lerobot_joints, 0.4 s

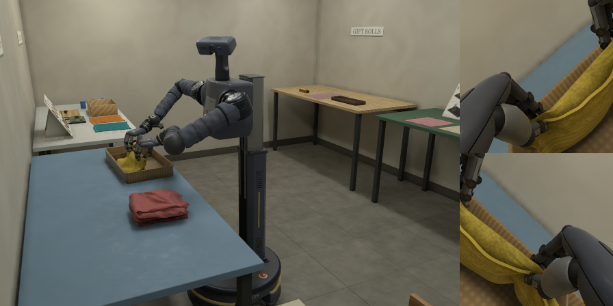R joints 47 92 -83 123 -35 -12 113, 460 -326 98, 40 19 -90, 83 34 44, 4, tips 16 33 124, 22 53 126, 4 51 128, -12 47 122, -28 49 109. L joints 65 1 -101 107 0 -91 96, 450 -156 99, 42 -15 -90, -86 24 -44, 4, tips 15 -32 124, 22 -51 126, 3 -51 127, -13 -49 122, -28 -49 110. Torso joints 693. Base. Camera 836 1815 724, -39 -87 -30, -91 42 -1
{"right_j1.pos": 47.4, "right_j2.pos": 91.9, "right_j3.pos": -83.3, "right_j4.pos": 122.8, "right_j5.pos": -35.3, "right_j6.pos": -11.7, "right_j7.pos": 112.7, "right_grip.pos": 4, "right_thumb_x.pos": 16.3, "right_thumb_y.pos": 33.0, "right_thumb_z.pos": 124.2, "right_index_x.pos": 21.7, "right_index_y.pos": 52.8, "right_index_z.pos": 126.4, "right_middle_x.pos": 3.6, "right_middle_y.pos": 51.5, "right_middle_z.pos": 127.7, "right_ring_x.pos": -12.4, "right_ring_y.pos": 47.0, "right_ring_z.pos": 122.1, "right_little_x.pos": -27.9, "right_little_y.pos": 49.2, "right_little_z.pos": 108.7, "left_j1.pos": 65.5, "left_j2.pos": 0.8, "left_j3.pos": -101.4, "left_j4.pos": 107.3, "left_j5.pos": -0.2, "left_j6.pos": -90.9, "left_j7.pos": 95.8, "left_grip.pos": 4, "left_thumb_x.pos": 15.3, "left_thumb_y.pos": -31.9, "left_thumb_z.pos": 124.2, "left_index_x.pos": 21.9, "left_index_y.pos": -51.1, "left_index_z.pos": 125.9, "left_middle_x.pos": 3.0, "left_middle_y.pos": -50.6, "left_middle_z.pos": 127.3, "left_ring_x.pos": -12.9, "left_ring_y.pos": -48.7, "left_ring_z.pos": 122.2, "left_little_x.pos": -27.8, "left_little_y.pos": -49.2, "left_little_z.pos": 109.5, "t1.pos": 692.9, "forward.pos": 0.0, "left.pos": 0.0, "turn_left.pos": 0.0}

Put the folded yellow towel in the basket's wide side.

{"right_j1.pos": 43.9, "right_j2.pos": 93.1, "right_j3.pos": -84.1, "right_j4.pos": 124.4, "right_j5.pos": -30.0, "right_j6.pos": -12.6, "right_j7.pos": 106.1, "right_grip.pos": 0, "right_thumb_x.pos": 20.6, "right_thumb_y.pos": 73.2, "right_thumb_z.pos": 103.7, "right_index_x.pos": 17.8, "right_index_y.pos": 26.5, "right_index_z.pos": 113.7, "right_middle_x.pos": 5.2, "right_middle_y.pos": 35.8, "right_middle_z.pos": 118.9, "right_ring_x.pos": -12.3, "right_ring_y.pos": 46.6, "right_ring_z.pos": 122.0, "right_little_x.pos": -27.8, "right_little_y.pos": 49.2, "right_little_z.pos": 108.7, "left_j1.pos": 62.1, "left_j2.pos": -0.5, "left_j3.pos": -102.2, "left_j4.pos": 107.2, "left_j5.pos": 1.3, "left_j6.pos": -92.3, "left_j7.pos": 96.1, "left_grip.pos": 0, "left_thumb_x.pos": 20.2, "left_thumb_y.pos": -71.2, "left_thumb_z.pos": 104.3, "left_index_x.pos": 18.5, "left_index_y.pos": -25.8, "left_index_z.pos": 113.4, "left_middle_x.pos": 5.4, "left_middle_y.pos": -35.8, "left_middle_z.pos": 118.6, "left_ring_x.pos": -12.4, "left_ring_y.pos": -46.6, "left_ring_z.pos": 121.2, "left_little_x.pos": -27.7, "left_little_y.pos": -49.9, "left_little_z.pos": 109.5, "t1.pos": 693.3, "forward.pos": 0.0, "left.pos": 0.0, "turn_left.pos": 0.0}
